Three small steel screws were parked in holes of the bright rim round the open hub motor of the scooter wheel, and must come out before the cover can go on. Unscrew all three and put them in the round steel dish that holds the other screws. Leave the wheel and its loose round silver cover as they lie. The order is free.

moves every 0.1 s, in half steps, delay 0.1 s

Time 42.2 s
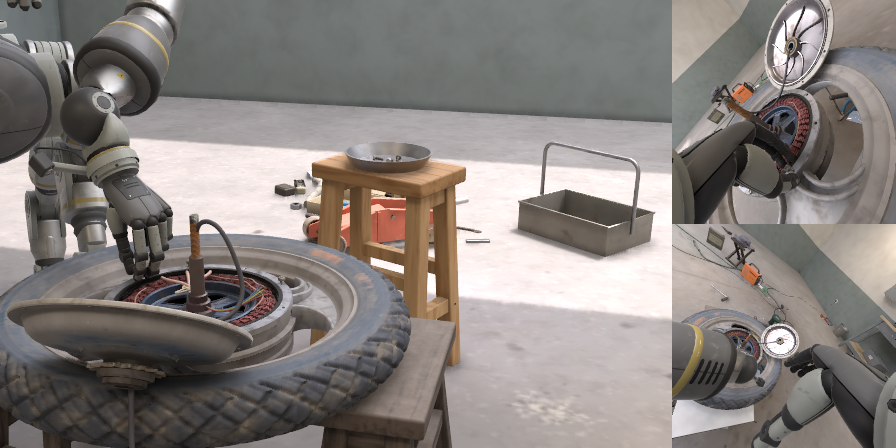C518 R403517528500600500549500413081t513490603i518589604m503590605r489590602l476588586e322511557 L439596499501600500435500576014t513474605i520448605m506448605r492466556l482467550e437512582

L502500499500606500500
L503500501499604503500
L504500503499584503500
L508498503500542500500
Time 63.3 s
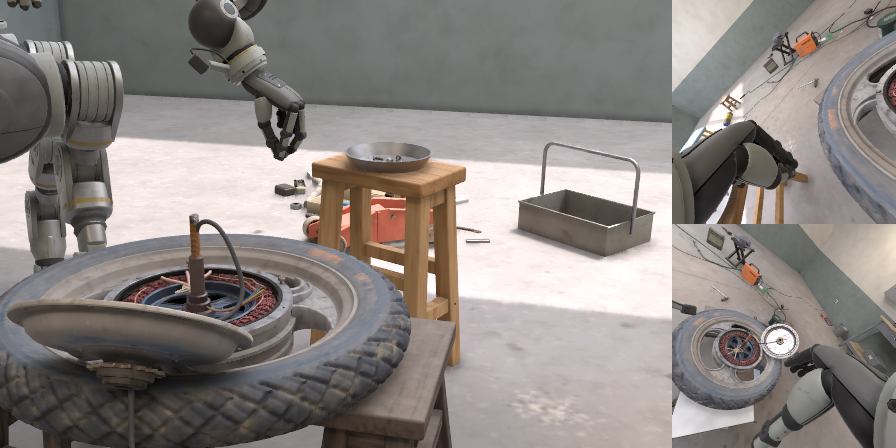C518 R403517528500600500549500413081t513490603i518589604m503590605r489590602l476588586e322511557 L483571551500600500404500528000t512464604i520458605m505457605r492465550l482466545e465481620

L567500580500520500500e539424518
L567500580500520500500
L568500579500522500500
L568500579500522500500t501496499m500502499
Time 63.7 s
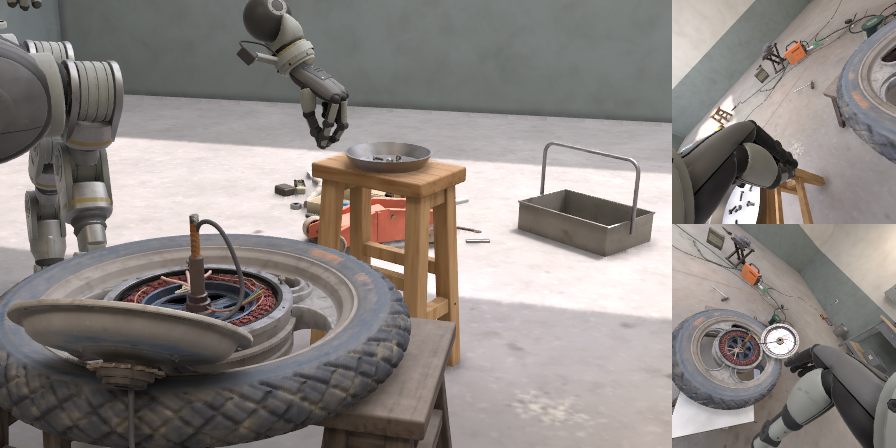C518 R403517528500600500549500413081t513490603i518589604m503590605r489590602l476588586e322511557 L498571569500600500410500543000t512464604i520458605m505457605r492465550l482466545e473465625

L568500579500520500500t501497499
L568502578499520498500t501496499e485488524
L566504574499522498500t501495498
L561508570500520500500t501494498i499504498m500503499
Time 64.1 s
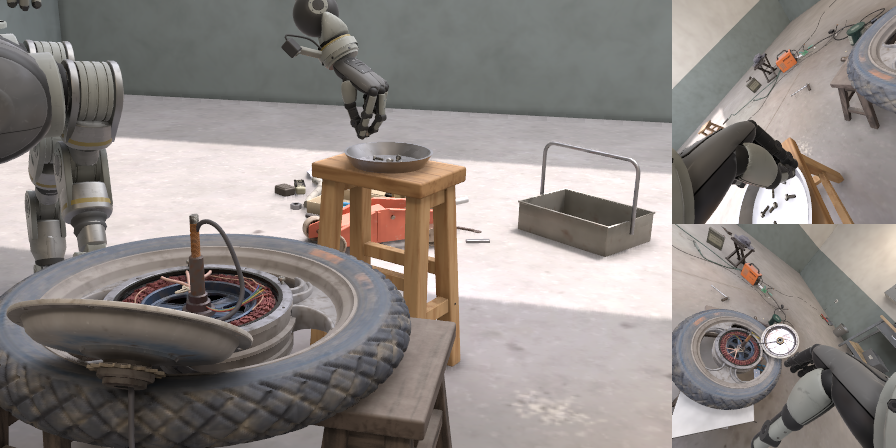C518 R403517528500600500549500413081t513490603i518589604m503590605r489590602l476588586e322511557 L513571586500600499418501558000t512463604i520458605m505458605r492465550l482466545e474458628

L552512565502516499500t501493498r500499499l500499499
L537520553502512499500t501492497i498505498r500499498
L525526534500510500500t501492497m500504498l500499498
L515522515500508500500r500499498
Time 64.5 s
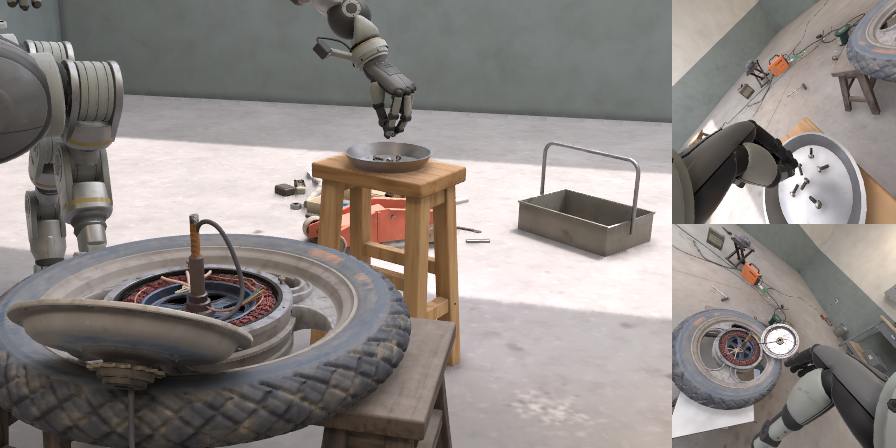C518 R403517528500600500549500413081t513490603i518589604m503590605r489590602l476588586e322511557 L523575599500600500425500566000t512462603i520458605m505458605r492464549l482465544e457474635

L505514506
Lt501494498i499505498m500503498
L500502500t501497499i499503499m500501499
Lt501498500r500501501l500501501
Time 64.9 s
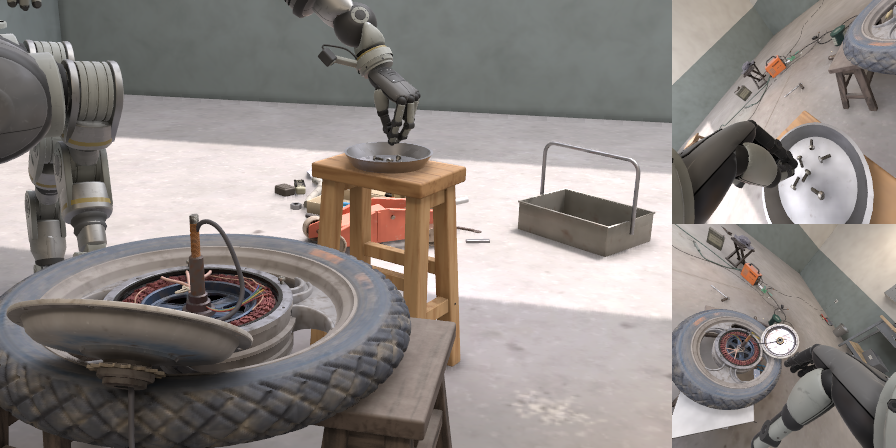C518 R403517528500600500549500413081t513490603i518589604m503590605r489590602l476588586e322511557 L524577600500600500427500568000t512462604i520458605m505458605r492464547l482465543e454480632

Lt501498499i499503499r500501502l500501502
Lt501497499r500501502
Lt501495498i499504498m500503499
Lt501494498i499505498
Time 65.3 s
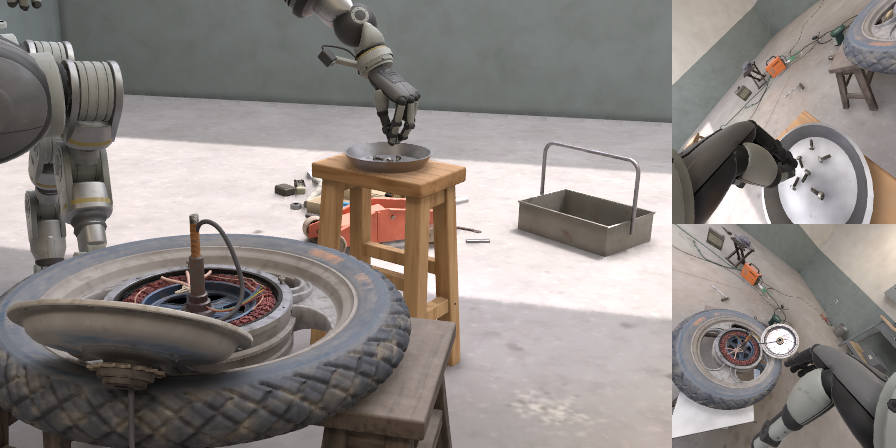C518 R403517528500600500549500413081t513490603i518589604m503590605r489590602l476588586e322511557 L524577600500600500427500568000t513463604i520458606m505457605r492465549l482466545e454481632

Lt501493497m500504498r500499499l500499499
Lr500499498
L499500498t500498499i499503499m500501499r500500499
L492502493r500501501l501500500
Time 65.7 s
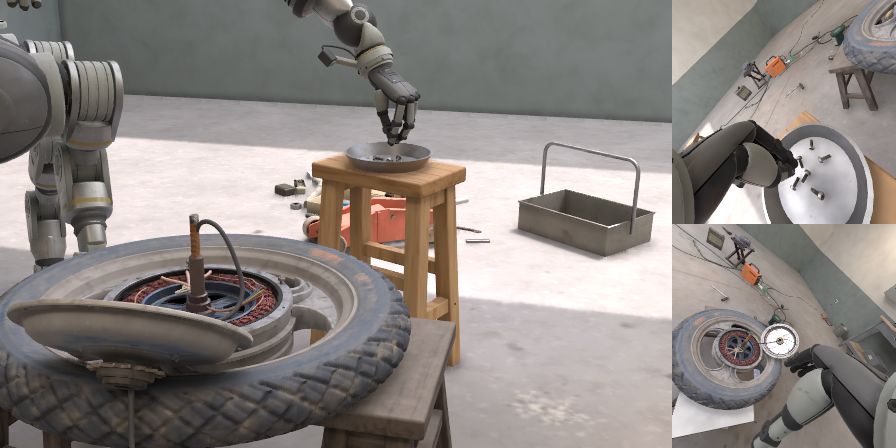C518 R403517528500600500549500413081t513490603i518589604m503590605r489590602l476588586e322511557 L524577600500600500427500568000t513462603i521458605m506458605r492464548l482465544e454481632

L485506488l501501501
L484512486t500497499
L486514487t501495499m499503499
L491514491t501494499i498504499
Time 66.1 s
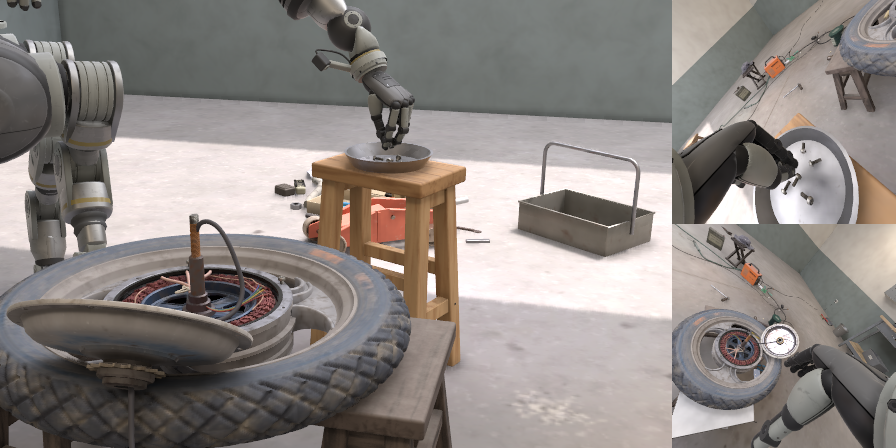C518 R403517528500600500549500413081t513490603i518589604m503590605r489590602l476588586e322511557 L521579598500600500427500568000t513463604i521458605m506457605r492465550l482466545e453480632

L496512497i498503499
L500508500t500500499i499500499m500499499r500500501l500500501
Lt500507500i501492501m501493500r500502503l501502502
Lt500510500i501490500m501491500r500501506l500501505
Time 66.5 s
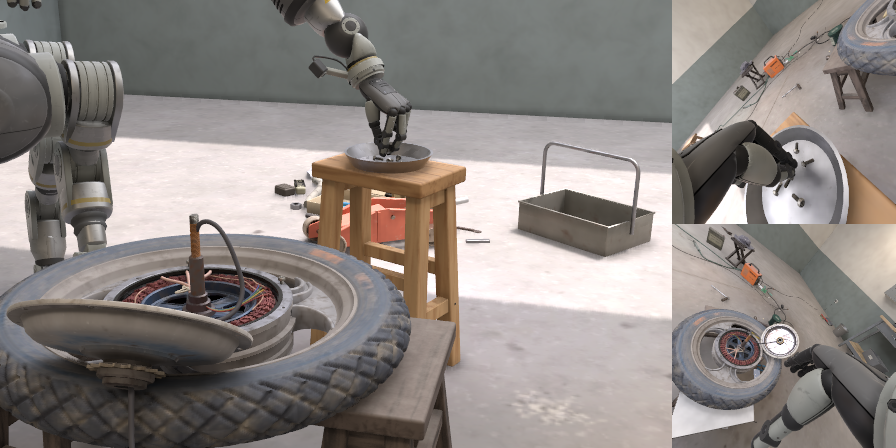C518 R403517528500600500549500413081t513490603i518589604m503590605r489590602l476588586e322511557 L520581597500600500427500568000t512464604i520458605m505457605r492465550l482466545e453482631

Li501491501m500492501
Li500491500
Li500497499
hold
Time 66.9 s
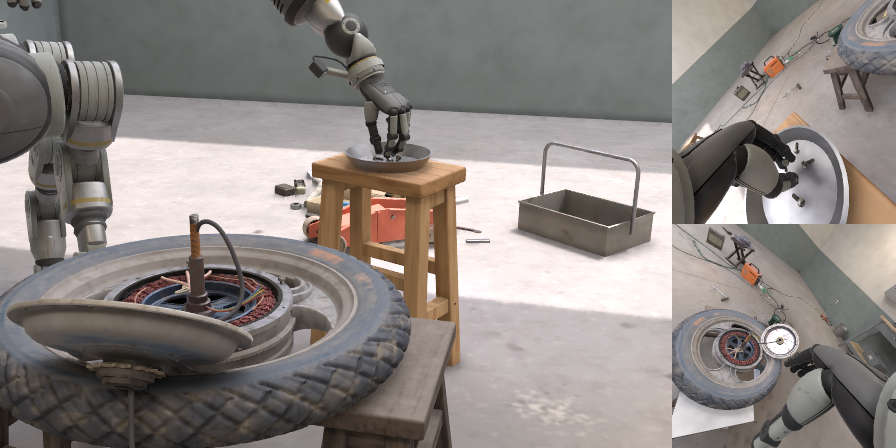C518 R403517528500600500549500413081t513490603i518589604m503590605r489590602l476588586e322511557 L520581597500600500427500568012t512473604i520447606m505448605r492466556l482467550e453483631

hold
Lt500504501i500495501m500502498
Lt500514503i498484503m499511489
Lt500527501i496472501m499515474
